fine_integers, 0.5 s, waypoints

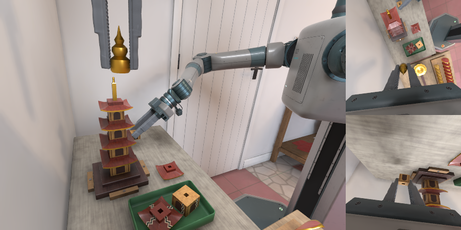R 689 162 81, 58 50 -64, -65 76 0, 33. L 542 487 377, 0 1 -100, -88 -47 0, 26. Base. Camera 403 718 396, 22 -91 -35, -96 -26 6
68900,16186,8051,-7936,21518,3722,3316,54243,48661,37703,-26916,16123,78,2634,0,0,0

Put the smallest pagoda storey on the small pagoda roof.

64677,19357,27005,-8047,21514,3761,0,54236,48666,37712,-26917,16124,69,43,0,-10,1
